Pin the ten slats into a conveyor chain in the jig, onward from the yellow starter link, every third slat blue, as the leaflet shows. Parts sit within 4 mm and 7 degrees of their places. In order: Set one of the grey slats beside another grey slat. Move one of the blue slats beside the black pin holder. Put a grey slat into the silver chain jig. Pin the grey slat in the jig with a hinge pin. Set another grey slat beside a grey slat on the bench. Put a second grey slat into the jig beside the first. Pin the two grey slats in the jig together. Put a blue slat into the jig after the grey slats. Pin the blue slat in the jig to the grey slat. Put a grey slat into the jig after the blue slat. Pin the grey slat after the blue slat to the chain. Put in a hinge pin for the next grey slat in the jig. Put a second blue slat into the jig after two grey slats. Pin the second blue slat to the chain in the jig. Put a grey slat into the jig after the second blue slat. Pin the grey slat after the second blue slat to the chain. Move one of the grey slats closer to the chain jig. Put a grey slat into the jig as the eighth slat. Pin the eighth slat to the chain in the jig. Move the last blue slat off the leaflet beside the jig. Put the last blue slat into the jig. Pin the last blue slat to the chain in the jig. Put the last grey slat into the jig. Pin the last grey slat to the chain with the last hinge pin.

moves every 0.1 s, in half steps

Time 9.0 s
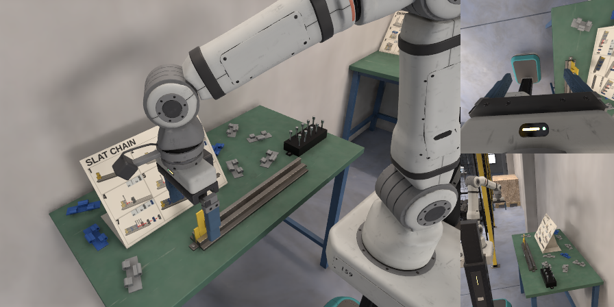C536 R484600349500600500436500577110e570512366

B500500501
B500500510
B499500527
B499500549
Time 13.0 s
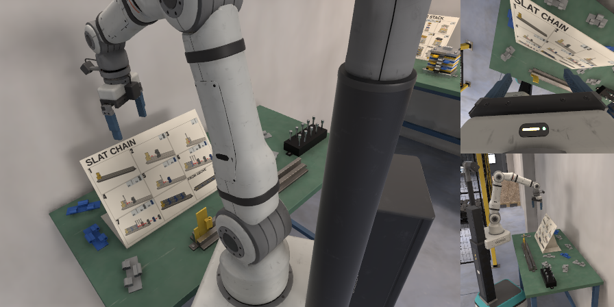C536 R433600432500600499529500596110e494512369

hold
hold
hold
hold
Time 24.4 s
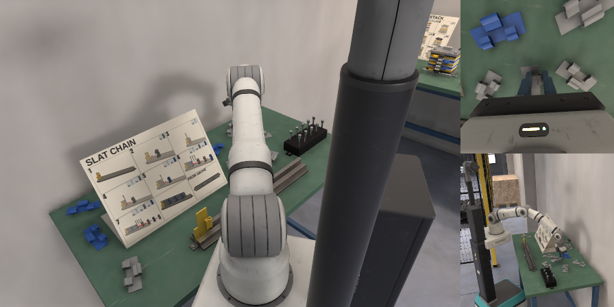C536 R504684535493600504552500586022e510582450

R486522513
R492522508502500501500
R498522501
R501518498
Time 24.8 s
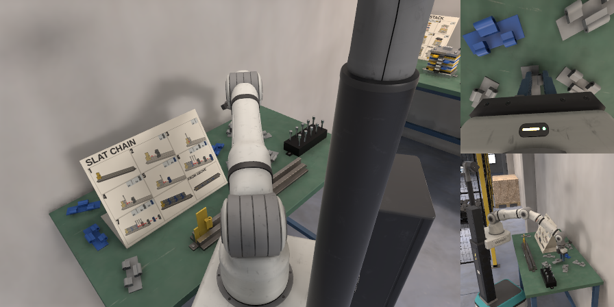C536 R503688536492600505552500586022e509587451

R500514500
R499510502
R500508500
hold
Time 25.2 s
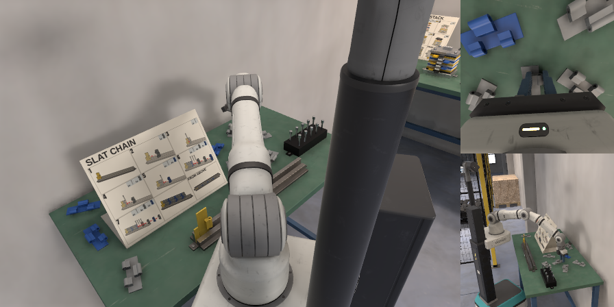C536 R503691536492600505552500586022e509589451

hold
hold
R500498500500500500514
hold
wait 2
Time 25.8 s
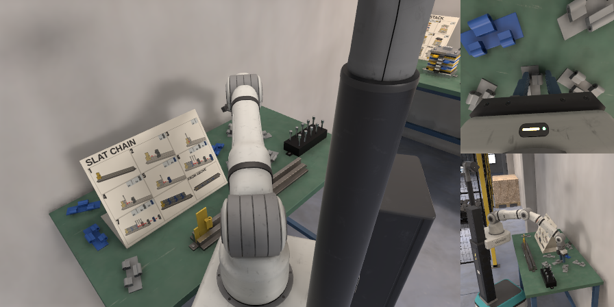C536 R503690536492600505552500585036e509589451

hold
hold
hold
R500480500
R502458499
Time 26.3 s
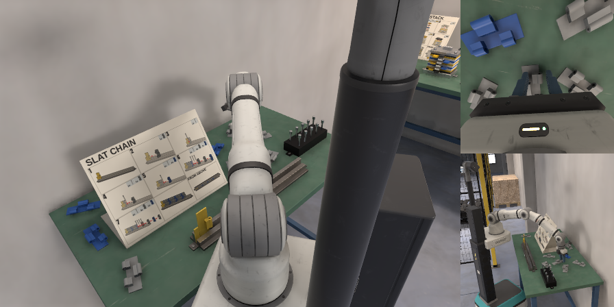C536 R503688537492600505552500585036e509588451

R503438497
R504426493500504500500
R503406482498510499500
R504388468498516499500
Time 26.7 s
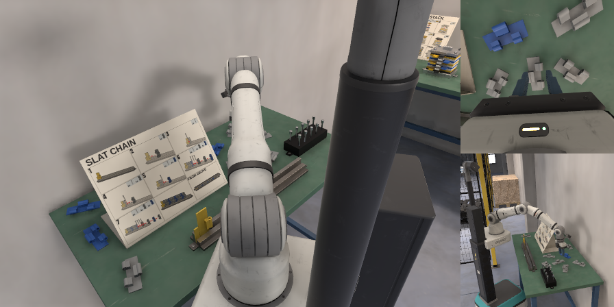C536 R504670534493600505556500583036e509576447

R507378460498522499500
R508378456496524501500
R508378456496526501500
R506378456496528501500
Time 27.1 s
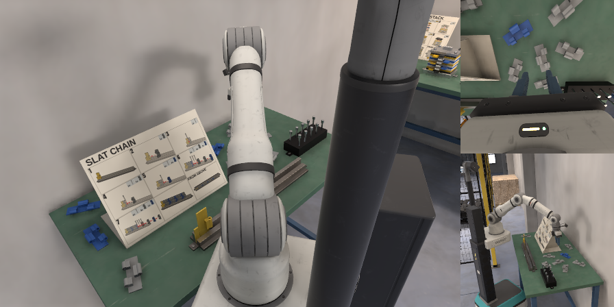C536 R505648526493600505568501573036e510555437

R504376454496528499500
R505378452496528499500
R497380449496528501500
R486384444496530501500
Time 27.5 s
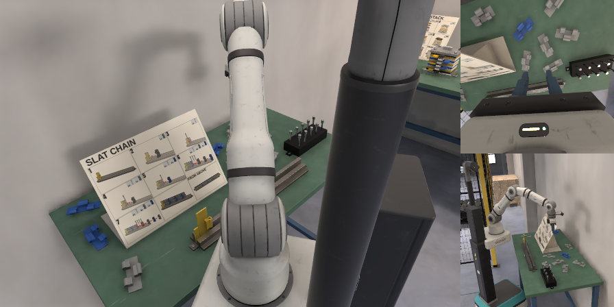C536 R506622516494600504582502557036e510539424

R471390440496530501500
R456398434496532501500
R442408432496532501500
R428420429496532501500
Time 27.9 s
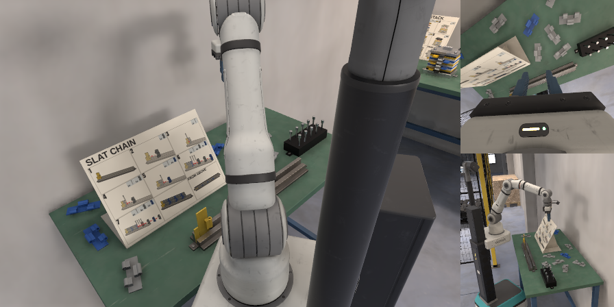C536 R496598500495600503594504534036e506527409

R414434427496532501500
R404448426496534501500
R397460429496534501500
R395472430496534501500
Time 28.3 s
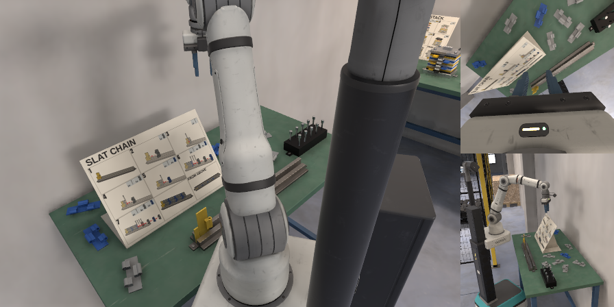C536 R479589486495600502599505513036e501520395

R390482433496534501500
R387488434497534503500
R385494436497534503500
R385500436496534501500
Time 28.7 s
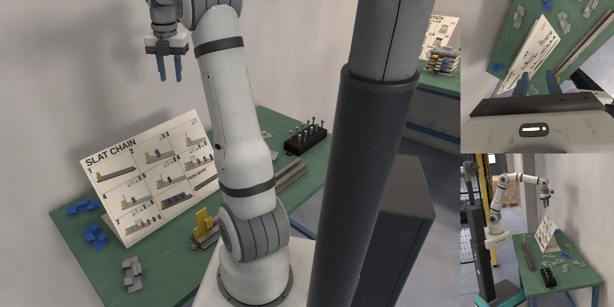C536 R452586470495600501599505484036e495517387

R384508440496534501500
R383514443495534503500
R382520445495534503500
R384526448498534501500
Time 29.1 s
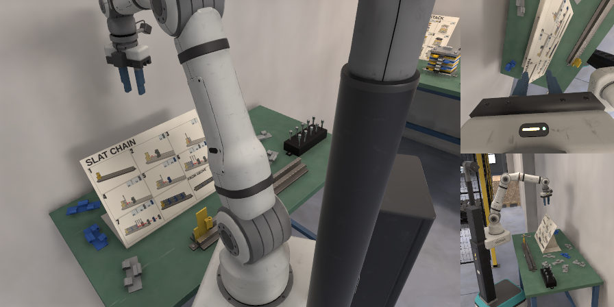C536 R428589458495600500592505460036e487518384

R384538452498534501500
R385546458497532503500
R387558465495532503500
R391570473497532503500
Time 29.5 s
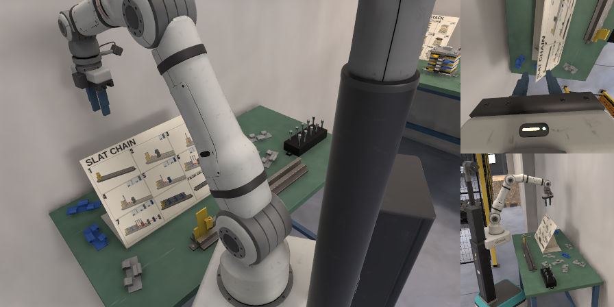C536 R404599449494600499579504439036e476522387

R399582483498532501500
R409590492498530501500
R418602503497530503500
R427610509497530503500
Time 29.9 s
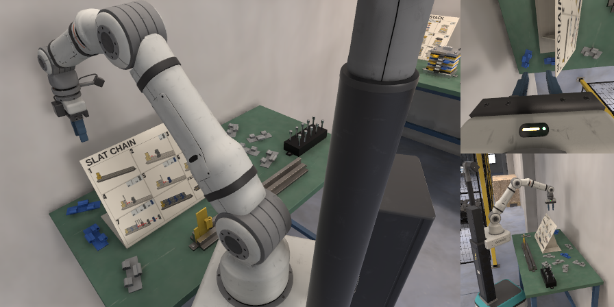C536 R386619447494600498563503423036e461532393

R437614518498530501500
R442616522498528501500
R444618522498526501500
R445618520498526501500
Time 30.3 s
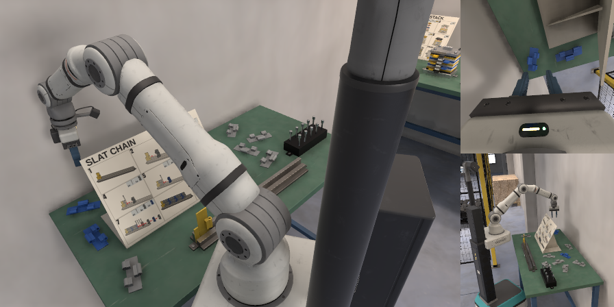C536 R373643451494600497546501411036e447547400

R447618521499524502500
R451616520499524502500
R460606516499520502500
R472590513499514502500
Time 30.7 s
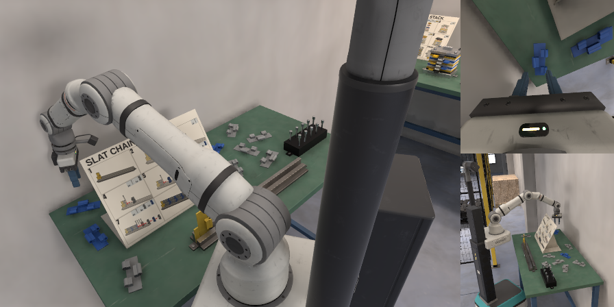C536 R363666454493600497531500405036e436566406

R483566508499508502500
R493546504
R498530501501502502500
R498520501
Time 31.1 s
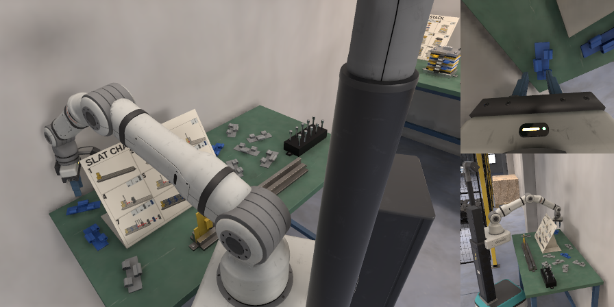C536 R361675455492600498529500404036e433575408

R500512500500500500500
R500508500
hold
hold
hold
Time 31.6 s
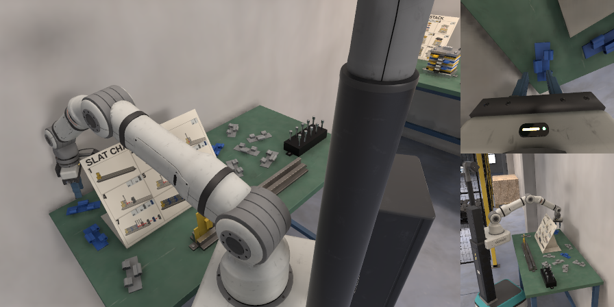C536 R361677455492600498529500404036e433576409

hold
hold
R502498501
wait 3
R501516498500502500500
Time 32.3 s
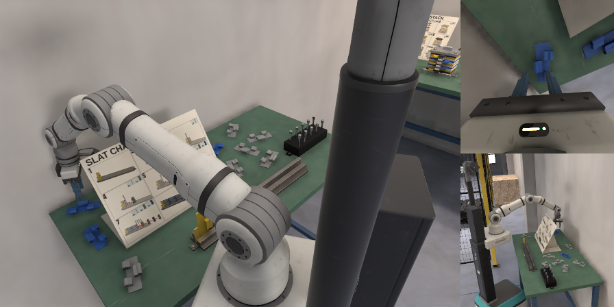C536 R361677455492600498529500404036e433576409

R499532498499504502500
R497544497
R496542499
R499538498
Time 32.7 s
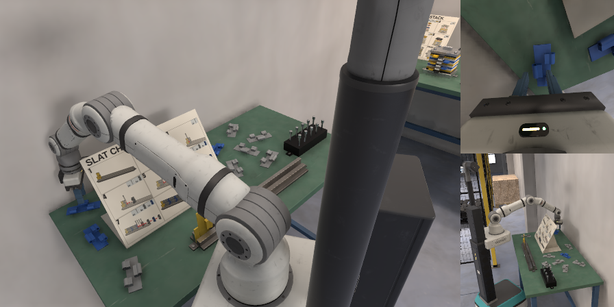C536 R361685455491600497527500404036e432581409

R498530499
R498524499
R498516499
hold
